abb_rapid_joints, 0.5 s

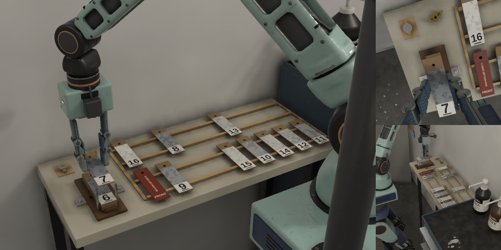R joints -35 39 1 92 -2 49 38, 465 319 97, 0 0 -100, -1 -100 0, 35. Torso joints 396. Base. Camera -452 579 738, 76 -41 -51, -48 -88 -1
MoveAbsJ [-35.3,38.7,1.5,92.1,-1.5,49.1,37.9], vmax, fine, tool0;
g_MoveTo 35.0;
Set_torso [395.7];
Set_base [0.0,0.0,0.0];

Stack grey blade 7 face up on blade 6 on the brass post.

MoveAbsJ [-35.2,39.7,1.5,92.5,-1.6,47.8,37.4], vmax, fine, tool0;
g_MoveTo 25.6;
Set_base [-0.2,-0.2,0.0];
